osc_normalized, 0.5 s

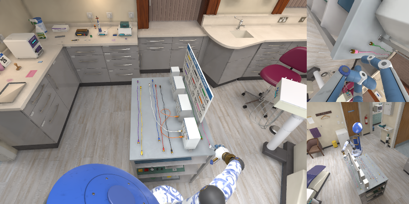R 569 -68 959, 54 44 -72, 56 45 70, 26, tips 0 28 102, 15 9 147, -15 9 147. Base. Camera -52 63 1968, 55 35 -75, 55 -84 2

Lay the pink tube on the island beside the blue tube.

[0.056, 0.042, -0.110, 0.009, -0.012, -0.001, 0.64, 0.000, 0.000, 0.000, 0.000, 0.000, 0.000, 0.000, 0.000, 0.000, 0.000, 0.000, 0.000]
